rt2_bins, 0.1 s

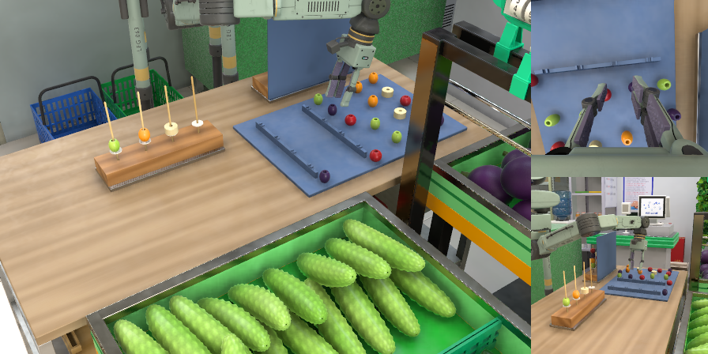R 618 346 84, 8 -29 -95, -97 -25 0, 41. Base. Camera 1988 -133 934, -78 16 -61, 21 98 -1

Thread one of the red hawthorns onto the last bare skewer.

0 128 128 128 128 128 128 169 142 124 132
